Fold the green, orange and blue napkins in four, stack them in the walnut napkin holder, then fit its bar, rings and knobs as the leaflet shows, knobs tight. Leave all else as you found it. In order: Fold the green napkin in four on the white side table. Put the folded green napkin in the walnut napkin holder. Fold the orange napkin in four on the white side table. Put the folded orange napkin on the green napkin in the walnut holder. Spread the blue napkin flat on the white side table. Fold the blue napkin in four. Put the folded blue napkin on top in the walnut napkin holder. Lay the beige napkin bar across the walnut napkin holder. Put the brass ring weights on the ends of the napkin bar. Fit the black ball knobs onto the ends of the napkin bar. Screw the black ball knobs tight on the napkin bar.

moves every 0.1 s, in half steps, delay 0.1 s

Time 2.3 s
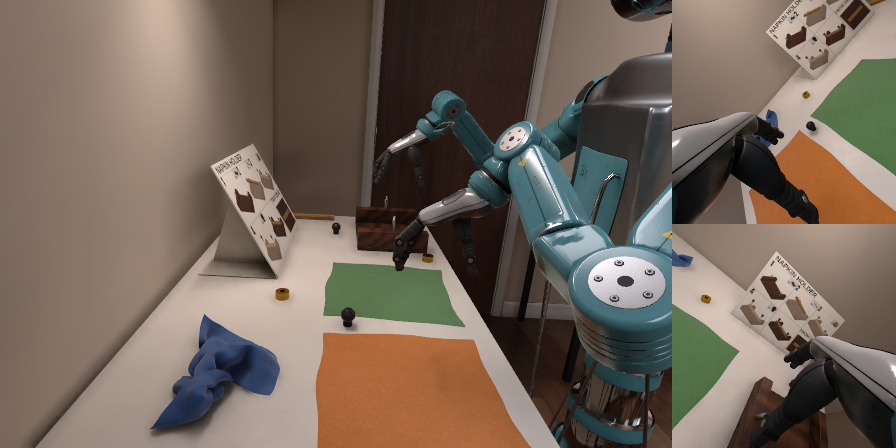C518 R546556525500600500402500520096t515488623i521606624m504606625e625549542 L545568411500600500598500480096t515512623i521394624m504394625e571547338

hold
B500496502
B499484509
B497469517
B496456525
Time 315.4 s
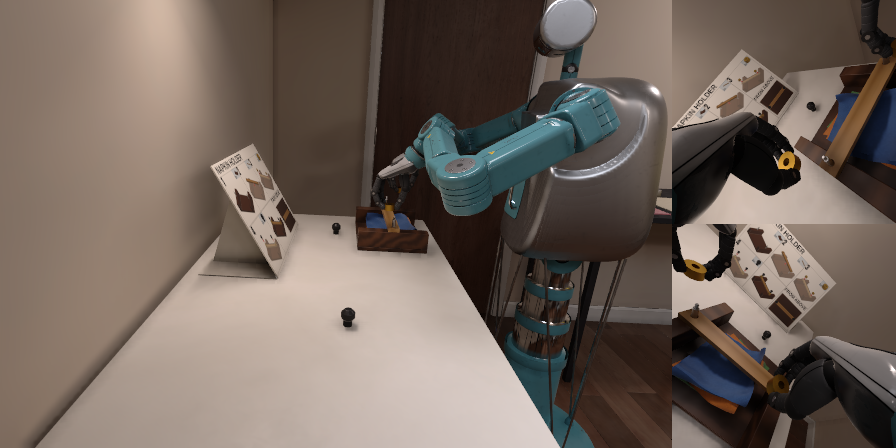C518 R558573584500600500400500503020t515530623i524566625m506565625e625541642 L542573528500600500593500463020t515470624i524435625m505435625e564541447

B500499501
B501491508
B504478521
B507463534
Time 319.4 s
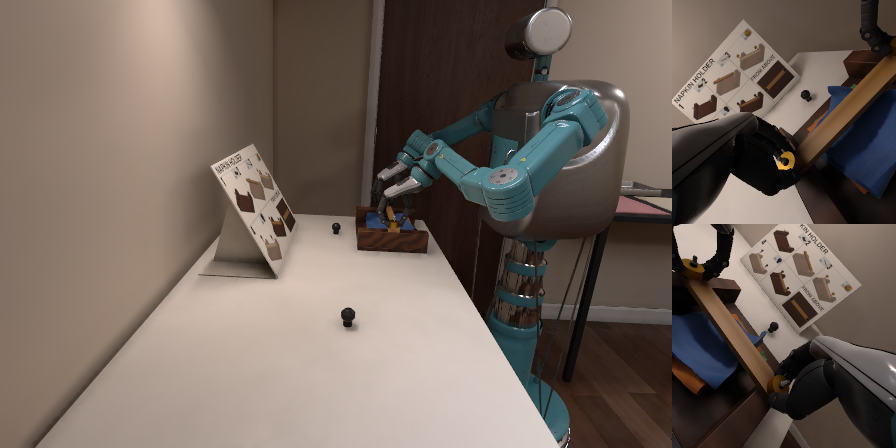C518 R549588596500600500403500477021t515530624i524566625m506565625e601548670 L547588537500600500599500488020t514470624i524435625m505435625e593548464

hold
Rt502522493i498488497m500489496 Lt501478492i498512496m501513495
Rt501508498i499496499m500496499 Lt500492498i499504499m500504499
Rt500499500i500501500m500501500 Lt500501500i500499500m500499500
R502502500t500499500i500501500 Lt500501500i500499500m499499500
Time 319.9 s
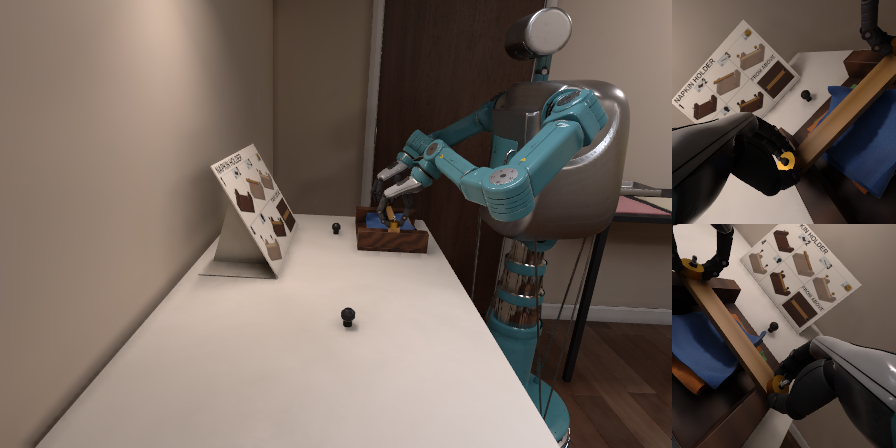C518 R548588596500600500403500477022t515529624i523566625m506565625e601548670 L547588537500600500599500489022t514471624i524435625m506434626e593548464

Rt500499500i500502500m500502500 Lt500502500i500498500m500499500
Rt500498500i500502500m500502500 Lt500502500i500498500m500498500
Rt500493500i500506500m500506500 Lt501507500i500494500m500495500
Rt500491500i500510500m500509500 Lt501509500i500491500m500491499
Ri500512500 Li500493500m501493499
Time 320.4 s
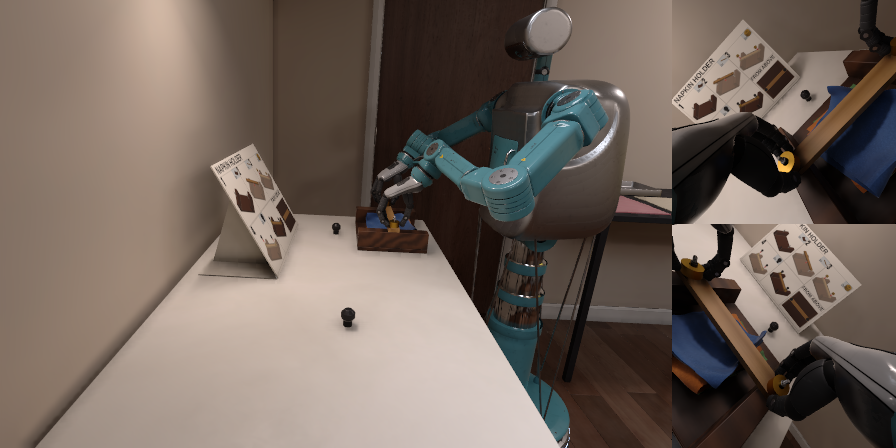C518 R549588596500600500403500477028t515526624i524569625m506569625e601548670 L547588537500600500599500488029t514474624i524431625m505430626e593548464

Ri500507500m500503500 Li500497500m501497499
R498496500i500499500 L498498500m501500500
R500486500 L500488500
R500476500 L500476500
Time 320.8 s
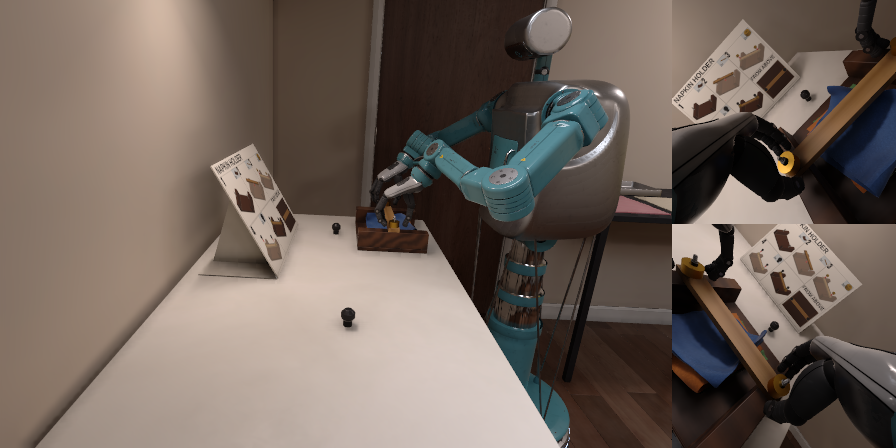C518 R549588597500600500403500477043t515518624i524578625m506576625e601547670 L547588537500600500599500489042t515482624i524424625m506424625e593547464

R500462500 L500462500
R500452500 L500452500
R500456500 L500456500e484476500
R500468500 L500468500
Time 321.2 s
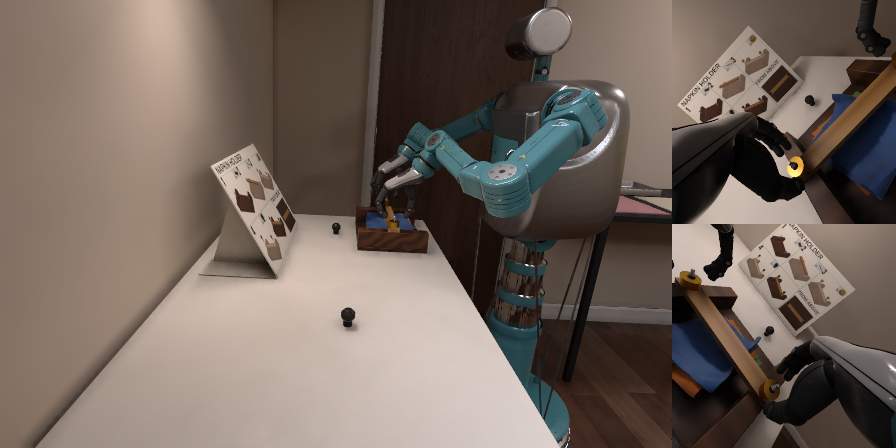C518 R549581597500600500403500477042t515518624i524576625m506575625e599545670 L547580537500600500599500489042t515482624i524425625m506424625e591545464

R498482500 L498482500
hold
hold
hold
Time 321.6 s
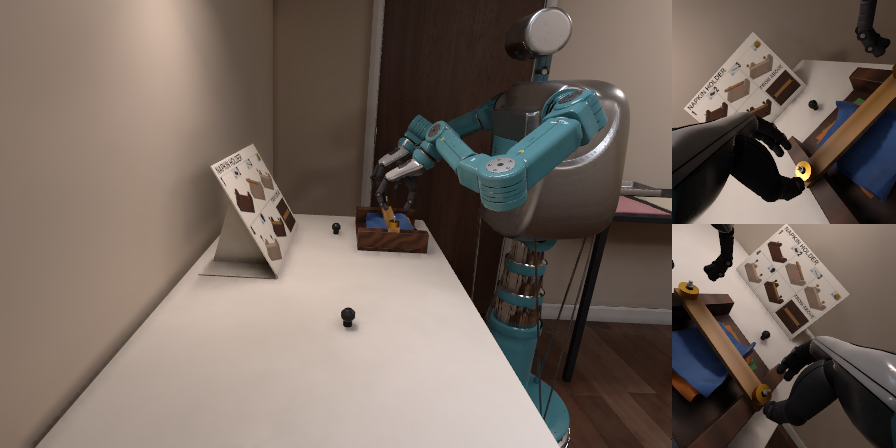C518 R549576597500600500403500477042t515518624i524576625m506575625e598543670 L547576537500600500599500488042t515482624i524425625m506424625e589543465

R496498496500498500500t500499500i500501500m500501500 L497498490500498500500i500499500m500499500
R491498493500496500500 L492498475500496500500
R481496486500494500500 L485498452500492500500
R474496481500492500500e481490486 L478498434500488500500
R466498477500488500500 L474498417500486500500
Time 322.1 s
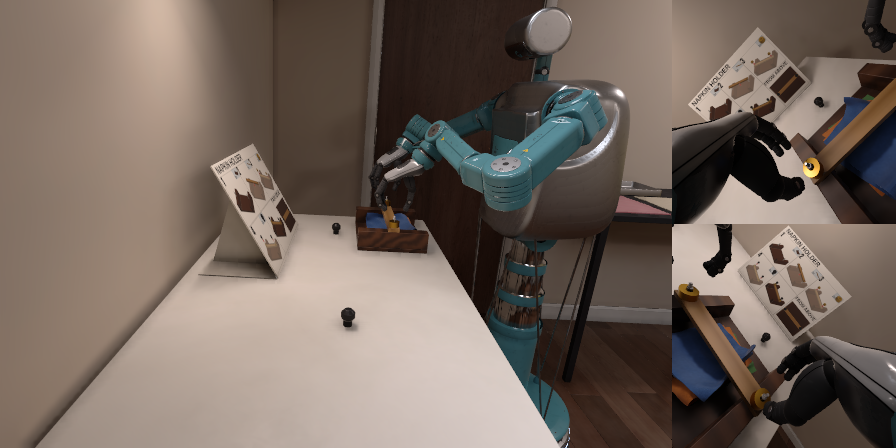C518 R547576595500600500403500474044t515518624i524576625m506576625e596543668 L545576532500600500600500492043t515482624i524424625m506424625e591541461

R462502474500486500500 L469502405500484500500
R461506472500486500500 L468504400500484500500
R459506472500486502500 L468506400500484500500
R460508474500486502500 L468510400500484500500e540472458
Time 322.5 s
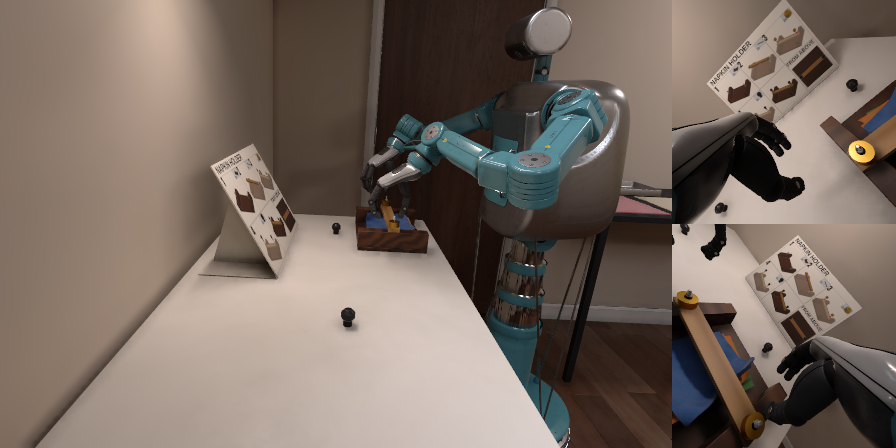C518 R539576590501600501406501465044t515517624i524577625m506576625e592542664 L539576513500600500600500503043t515482624i524424625m506423625e599537450

R460510474498486500500 L468510400500484500500
R461512472498486500500 L468510400500484500500
R459512472500486500500 L470512399500482500500
R460512474500486500500 L468512398498482502500
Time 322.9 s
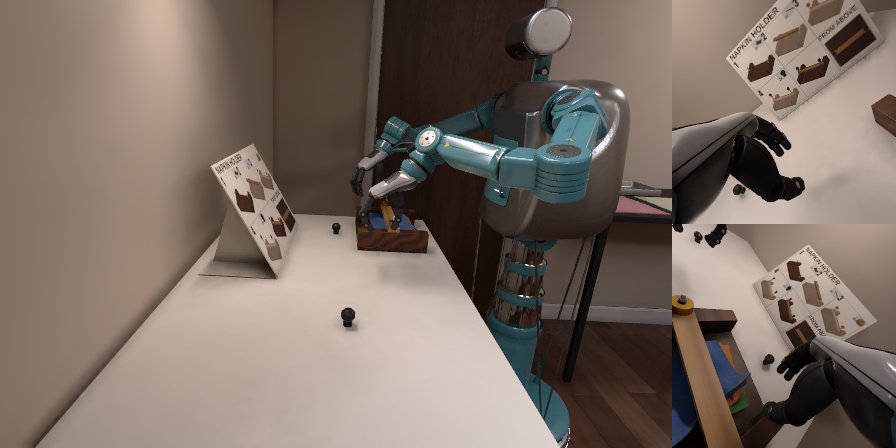C518 R530578584501600500410500456044t515517624i524577625m506576625e588541657 L532578492501600501599499514043t515482624i524424625m506423625e607532442

R460512474500486502500 L468512400498484502500
R460514474500486502500 L467514402500484502500
R461516472500486502500 L468514400500484500500
R463518472500486500500 L470516401500484500500
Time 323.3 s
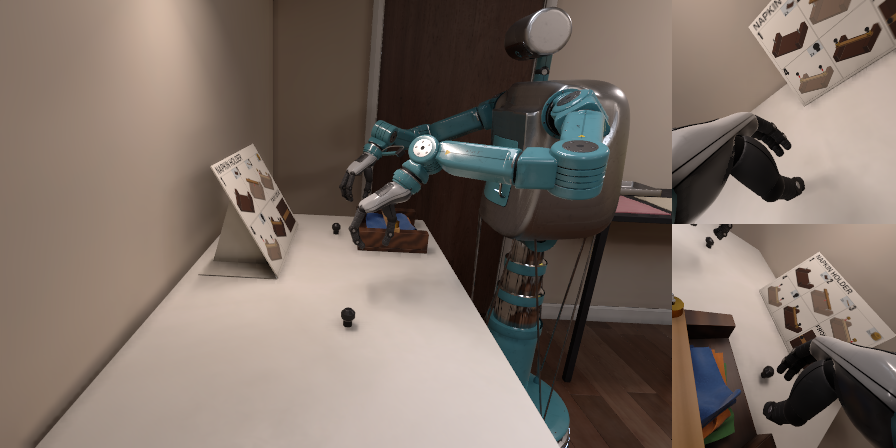C518 R521581578500600501416501446044t515517624i524577625m506576625e584541650 L525581470500600500596500527043t515482624i524424625m506423625e612530439

R462518474498486500500 L469518403500484502500e496494500
R462520476498486502500 L469522403500482502500
R464522478500486502500 L469522405498482502500
R470524481500488500500 L472524417498486500500
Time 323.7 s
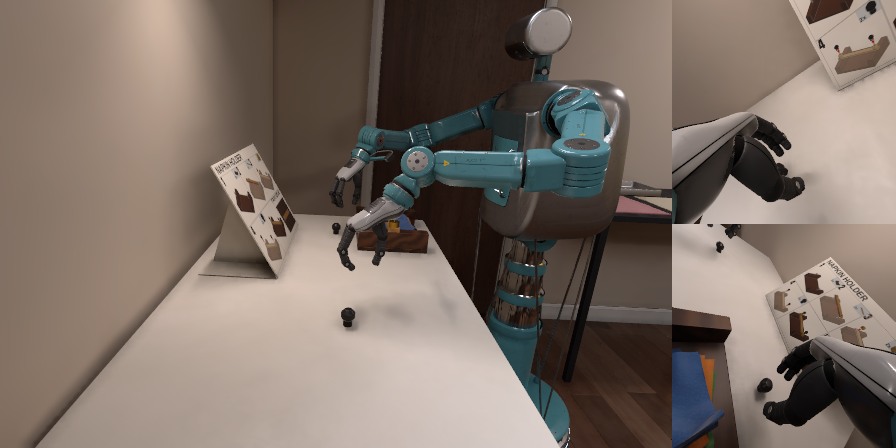C518 R512585572500600500423500437044t515517624i524577625m506576625e580540639 L517585446500600501592499540043t515482624i524424625m506423625e610530440

R475522484500490500500 L477524429500488500500
R483516488500492502500 L483520452500490502500
R491512493 L489514469498494502500
L495508485
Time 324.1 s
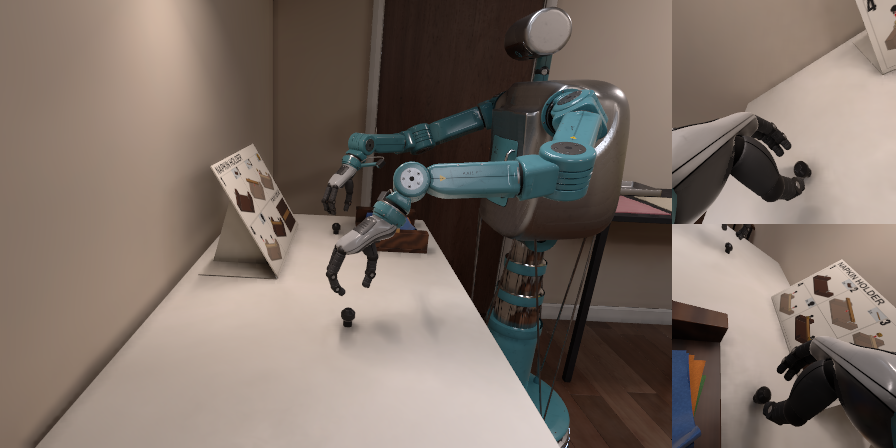C518 R507590569500600500427500431044t515517624i524577625m506576625e579539633 L512590433500600501588499547043t515482624i524424625m506423625e606532443

R500502500500500500500
R500500500
hold
hold
R500506500 L500506500
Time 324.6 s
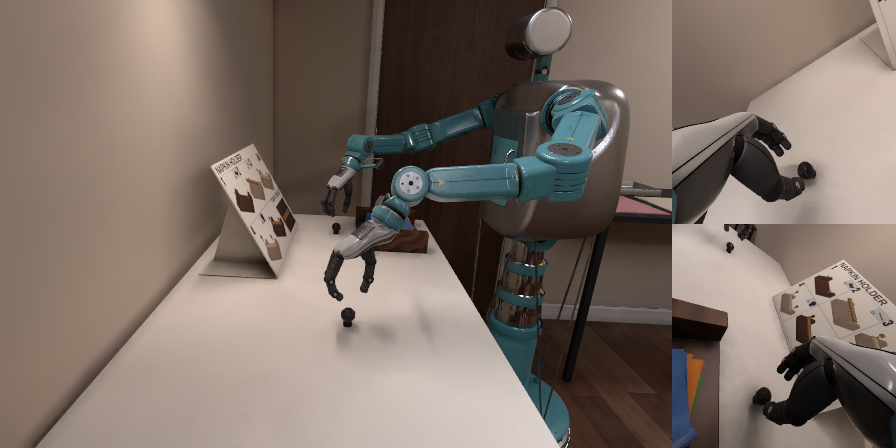C518 R507590569500600500427500431044t515517624i524577625m506576625e579539632 L512590432500600500588500548043t515482624i524424625m506423625e606532443

R498514500 L498514500
R498524502 L498524500
R498532502 L498532500
R500538500 L498536500
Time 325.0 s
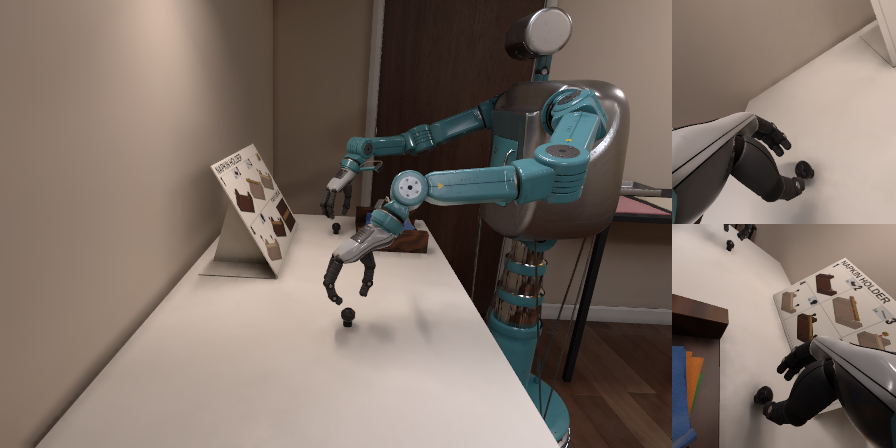C518 R507593569500600500427500431044t515517624i524577625m506576625e579540631 L512593432500600500588500548043t515482624i524424625m506423625e605533444

R500538500 L500538500
R500532502 L500532500
R500524500 L500524498
R500514500 L500514500
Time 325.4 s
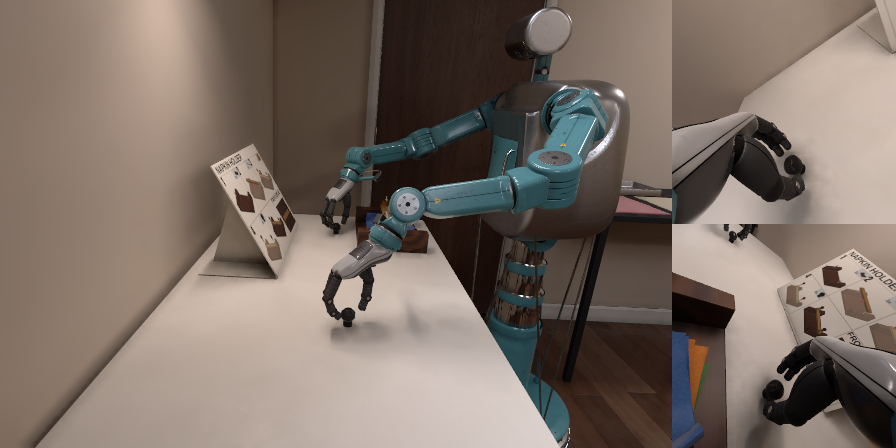C518 R507601569500600500427500431044t515517624i524577625m506576625e580543629 L512601432500600500588500548043t515482624i524424625m506423625e604536446

R500506498 L500508500
R500504500
hold
L500500500
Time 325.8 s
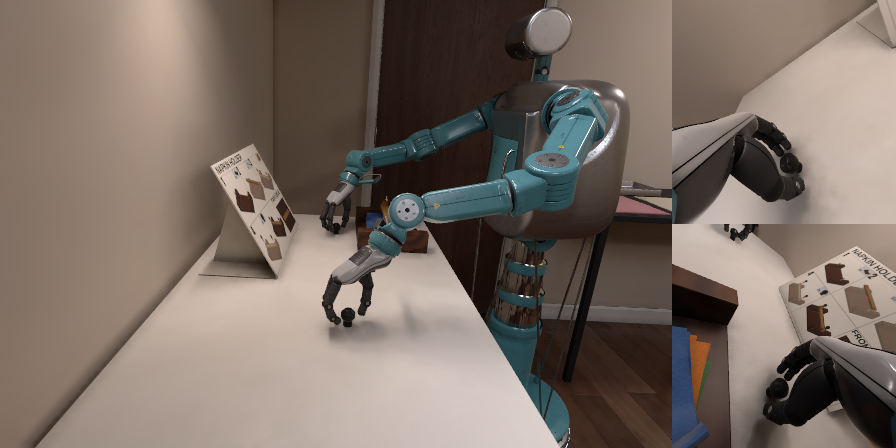C518 R507603569500600500427500431044t515517624i524577625m506576625e581544628 L512603432500600500588500548043t515482624i524424625m506423625e604537447

hold
Rt500503500i500498500m500498500 Lt500498500i500502500m500502500
Rt500508500i500493500m500492500 Lt500492500i500508500m500508500
Rt500512500i500489500m500489500 Lt500489500i500511500m500512500
Rt500511500i500489500m500488500 Lt500490500i500511500m500512500
Rt500509500i500489500m500489500 Lt500491500i500511500m500511500
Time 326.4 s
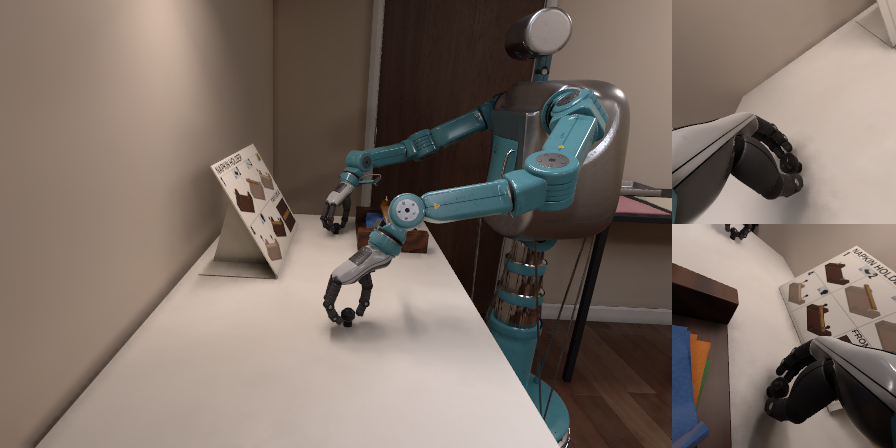C518 R507603569500600500427500431031t515524624i524571625m506570625e581544628 L512603432500600500588500548031t515476624i524430625m506430625e604537447

Rt500502500i500496500m501500500 Lt500498501i500504500m501500500
Rt501504499i500499500m500497499 Lt501496499i499501500m500502499
Rt502517495i499495498m500492496 Lt502482494i498506497m499507496
Rt503528490i498489496m499486494 Lt503472489i498512495m499514494
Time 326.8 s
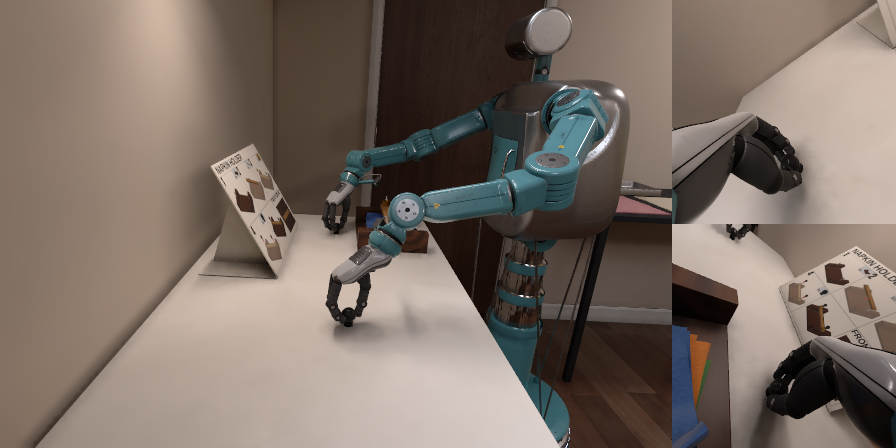C518 R507603569500600500427500431022t515527625i524564625m506566626e581544628 L512603432500600500588500548023t515473625i524436626m507435626e604537447

Rt502522493i498490497m499488495 Lt502479492i499510496m499511495
Rt502522493i498489497m499487495 Lt502479493i498513496m500513495
R500496500m500487495 L500498500t502479493
R500492500t502522492 L500492500t502478492
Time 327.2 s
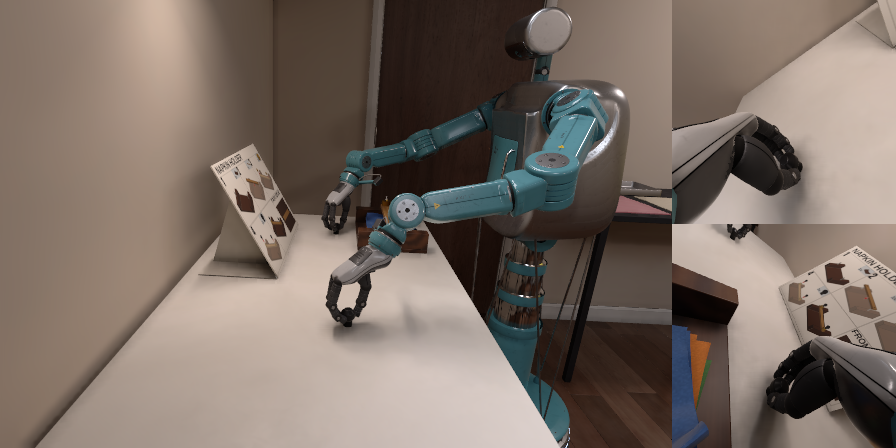C518 R507603569500600500427500431019t515529624i524564625m506564625e581544628 L512603432500600500588500548019t515470624i524436625m506436625e604537447

R498486500 L500486500t502476492
R500482500500498500500 L500480502t502476491i498513496m499513495
R502474500500494500500 L501474508t502475491
R506470503500488500500 L504470517500498500500
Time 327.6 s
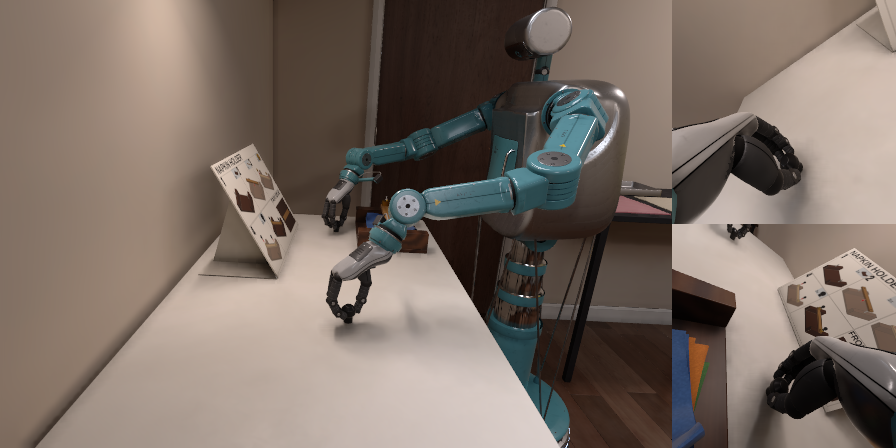C518 R507600569500600500428500430019t515529624i524563625m506564625e580543630 L512600432500600500588500548019t515471624i524436625m506436625e605535445

R511468507500476500500e494482522 L511466531500496500500t502474490i498514495m500514494
R517468512500464500500 L515464550500496500500t502473490
R523468516500454500500t502524492i498489496m499487495 L522464566500496500500e514484485
R530470519500446498500t502527490i498487495m499485494 L526468581500494498500t503470488i498516495m499516493e509486489
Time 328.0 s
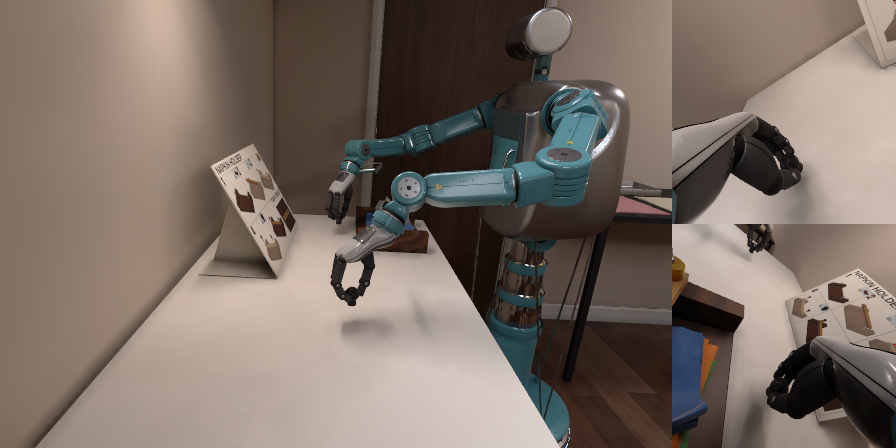C518 R509593571499600500444500417019t515529624i524563625m506564625e579539634 L514592440499600500587501550019t515471624i524436625m507437625e608533442

R534470519500442498500t503530488i498485495m499484493 L528470585500494498500t503469487
R534472521498442498500t503531487i498485495m500483493 L527472589502494498500
R536474524498442498500 L527474589502494500500
R538476524500442500500m500483492 L527476591500494500500
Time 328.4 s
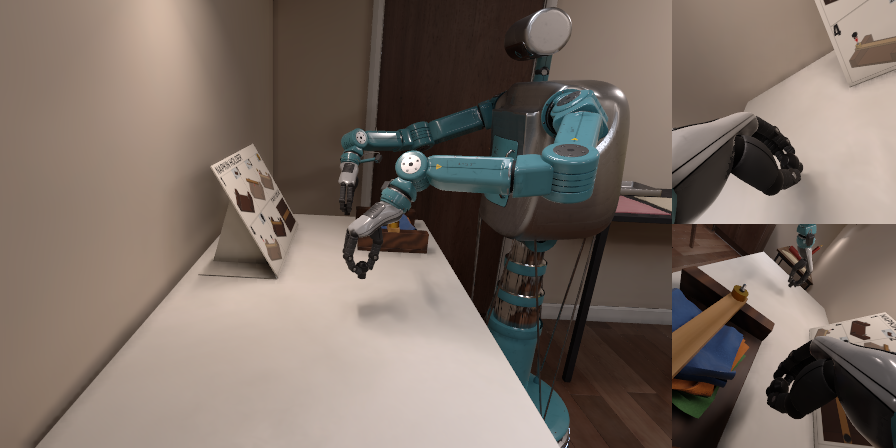C518 R516587575500600500478500403019t515530624i524563625m506564625e578538636 L520587456500600500585500553019t515471624i525437625m507437625e609532441

R538476524500442500500 L527478591500492498500
R538478524500442498500 L527478591500492498500
R538478524502442498500 L527480591500494498500
R538478524502442498500 L527480591500494498500e465512531
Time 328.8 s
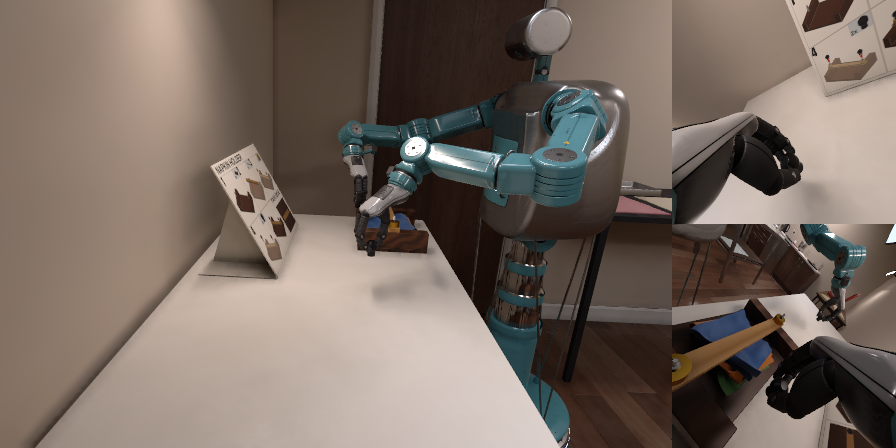C518 R524582580499600499520499402019t515530624i524563625m508564626e577535637 L526581475500600500581500558019t515470624i525437625m507437625e605535445

R540478524502442498500 L527480591500494500500
R540480524500442498500 L527480591500494500500
R540482526500442498500 L529482591500494498500
R538482526502442500500e494476503 L529482591500494498500
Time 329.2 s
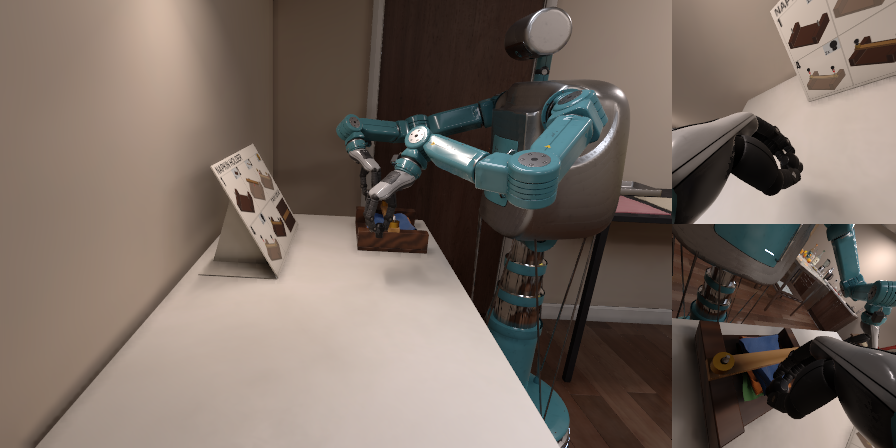C518 R532577585500600499559500420019t515530624i524563625m508564626e576532635 L532577495499600500579501562019t515470624i525437625m507437625e597538453

R540482524502442500500e493472507 L529482591500494498500e452504558
R540480526502442498500e493474507 L527482591500494500500e441466552
R540482524502442498500e493470511 L527482591500494500500e433430550
R538484524500442498500e494460516 L527484589500494498500e434418556
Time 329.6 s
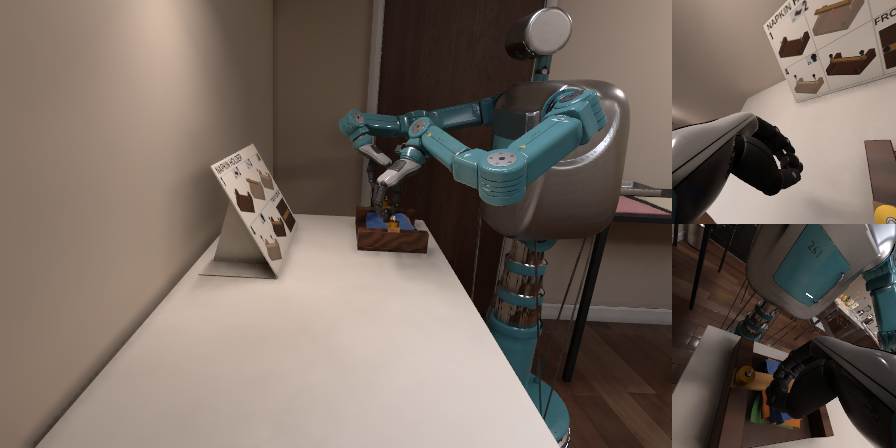C518 R542573591499600500590500457019t515530624i524563625m508564626e575525638 L539573517499600500575501566019t515470624i525437625m507437625e582534468

R536488524500448498500e496460516 L526488579500494498500e448428559
R530490519500458500500e497464514 L522490566500494498500e462446557
R523494514500470500500t503528489i498487495m498484493e499474510 L515494548e474468544
R513496509500480498500t502523492i498489496m498486494e498484504 L509498531e485482529
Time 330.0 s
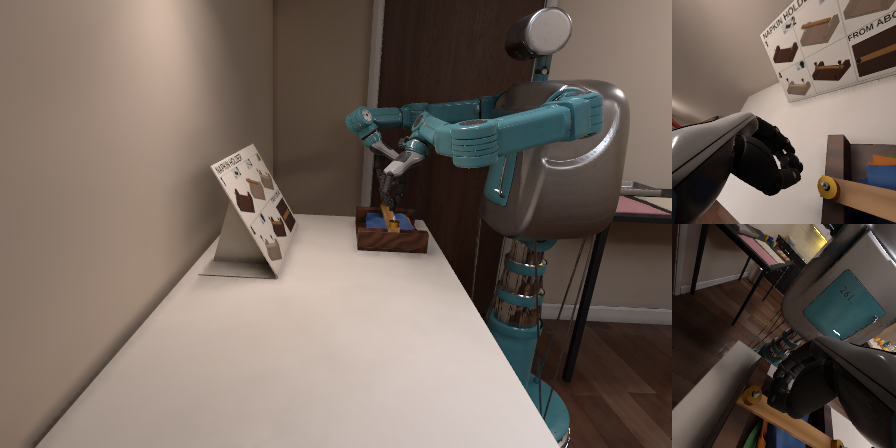C518 R548571595499600500599501488019t515530624i524563625m508564626e574519641 L544571531500600500573500568019t515470624i525437625m507437625e575523477

R506498505500490498500t502522492i498490496m498487494e498492500 L505500515e493490513
R502500500i498490497 L501498506502500500500
hold
hold
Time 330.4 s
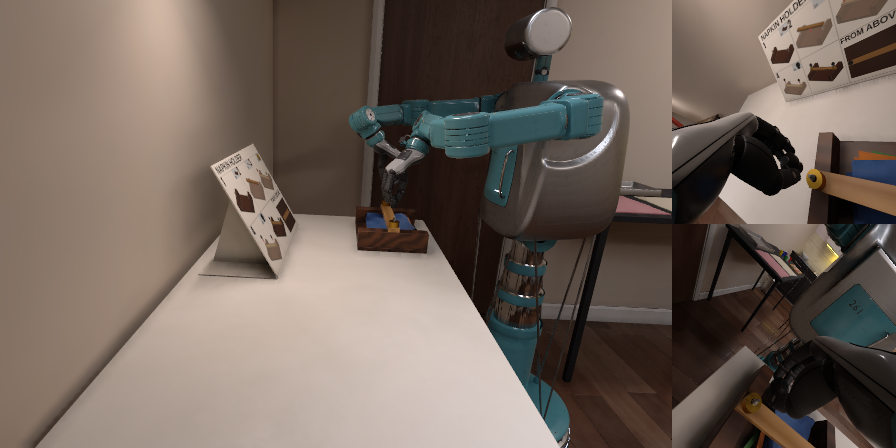C518 R550570596500600500600500498019t515530624i524563625m506564626e574517641 L545570536500600500573500569019t515470624i525437625m507437625e573520481

hold
hold
R498504500 L502506502
R494512501e499496494 L504512504e497494506
R490520501e497492490 L503520506e495486510
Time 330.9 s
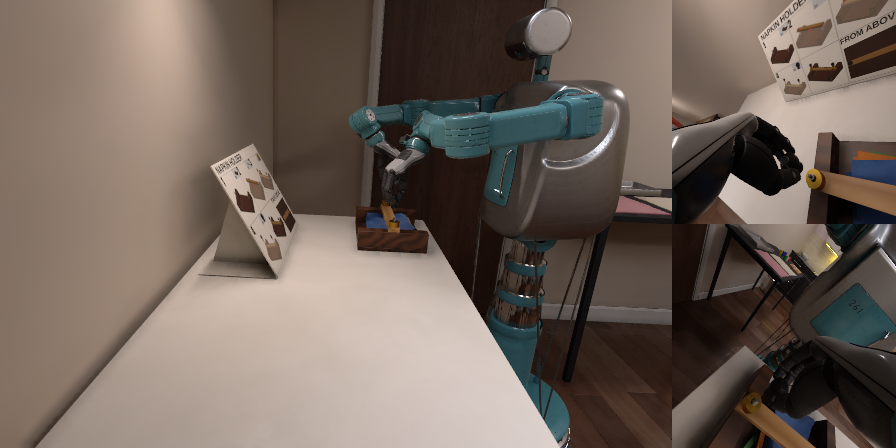C518 R550571596500600500600500498019t516530624i524563625m506564626e574517641 L546571536500600500573500569019t515470624i525437625m507437625e573521481

R488524501 L505524509e495484512
R492526501 L505524507e495488512
R496522502 L502520504500498500500e497494508
R498518502 L500518500e497496506
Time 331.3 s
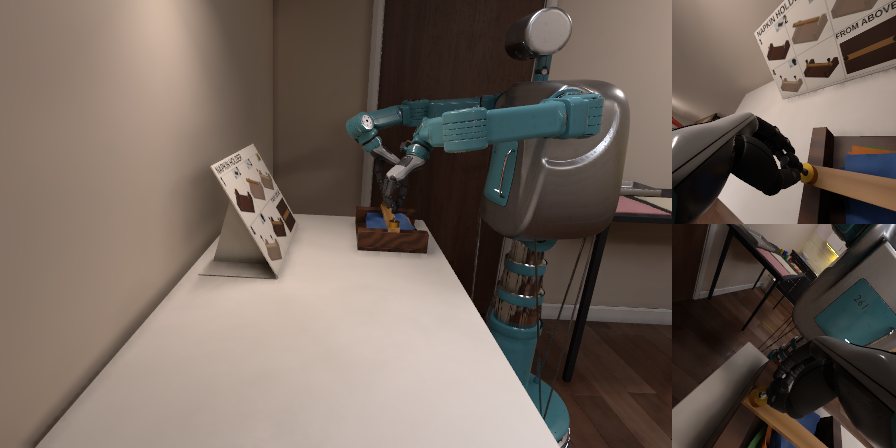C518 R548576596501600500600499497019t516530624i524563625m506564626e574517639 L547576537500600500572500569019t515470624i525437625m507437625e572518484

R498514500502500502500 L500514500500500500500e498492504
R500512500 L502514498e498492504
L500516498t504469488i496516494e500494504
R498504500
